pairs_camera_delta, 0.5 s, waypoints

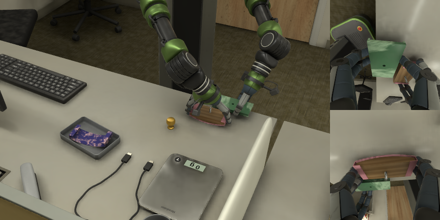R 145 14 1392, 14 54 83, -90 -27 33, 120, tips 0 -69 145, 12 69 147, -12 69 147. L 254 -15 1426, -27 67 70, -43 56 -71, 60, tips 0 38 145, 12 -38 147, -12 -38 146. Base. Camera 907, 0 -78 -62

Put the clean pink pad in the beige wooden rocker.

R: position x=+0 y=+0 z=+0 rotation rx=-0.2 ry=+0.0 rz=+0.0 grip=-15 thumb thumb_x=+0 thumb_y=+12 thumb_z=+3 index index_x=+0 index_y=-12 index_z=+3 middle middle_x=+0 middle_y=-10 middle_z=+2 | L: position x=-5 y=+4 z=-2 rotation rx=+0.0 ry=+0.3 rz=-0.5 grip=-15 thumb thumb_x=+0 thumb_y=-18 thumb_z=-3 index index_x=+0 index_y=+13 index_z=-1 middle middle_x=+0 middle_y=+13 middle_z=-2 | base forward=+0 left=+0 turn_left=+0.0
